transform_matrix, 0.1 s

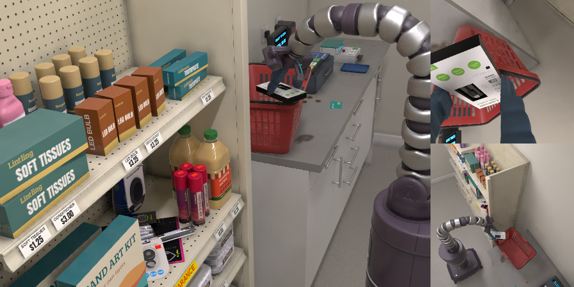R 553 -183 306, 51 -29 -81, 63 76 13, 87. Camera -29 1422 987, 40 -79 -46, -90 -43 -6
matrix: -0.586 0.632 0.507 0.553 0.578 0.764 -0.285 -0.183 -0.568 0.126 -0.814 0.306; gripper: 0.087

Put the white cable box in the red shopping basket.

matrix: -0.515 0.692 0.506 0.588 0.610 0.711 -0.351 -0.230 -0.602 0.128 -0.788 0.306; gripper: 0.078
